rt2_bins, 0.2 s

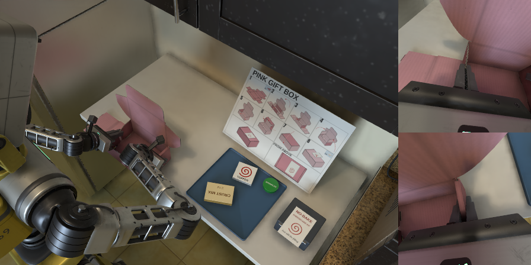R 440 -39 843, 57 1 -82, 2 -100 0, 9. L 406 169 858, 86 1 -52, 1 -100 0, 2. Base. Camera 42 -587 1904, 44 40 -80, 67 -75 0

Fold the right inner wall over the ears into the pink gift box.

0 128 128 128 128 128 128 246 128 128 128 128 128 128 255 128 128 128
